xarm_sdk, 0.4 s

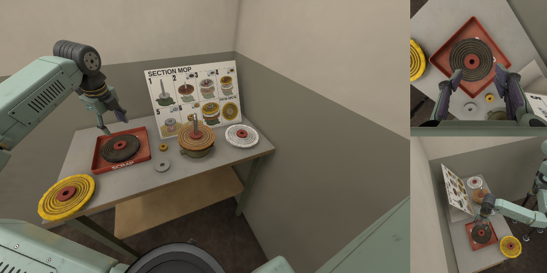R 779 69 960, 19 3 -98, 67 -73 11, 66. Camera 230 -37 1315, 66 -32 -68, -44 -90 0
arm.set_servo_cartesian([778.9, 68.6, 959.9, 173.4, -9.3, 43.6])
arm.set_gripper_position(469)

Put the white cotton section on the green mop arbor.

arm.set_servo_cartesian([760.9, -1.3, 1027.3, 160.5, -19.6, 46.5])
